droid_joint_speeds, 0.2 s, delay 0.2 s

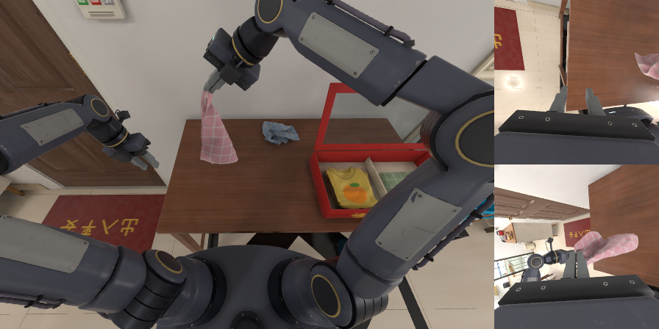R joints -14 26 35 72 -7 62 47, 465 92 391, 21 66 -73, 0 -74 -67, 2. L joints 50 13 38 100 -14 69 -8, 400 325 151, 0 -25 -97, 0 -97 25, 35. Torso joints 427. Base. Head 0 54. Camera 46 1 651, 58 0 -81, 0 -100 0

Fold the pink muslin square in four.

[-0.02, -0.22, 0.00, 0.25, 0.02, -0.02, 0.10, 0.99, 0.01, 0.00, 0.00, -0.01, 0.00, 0.01, -0.01, 0.68, 0.000, 0.000, 0.000, 0.00, 0.00, 0.00]
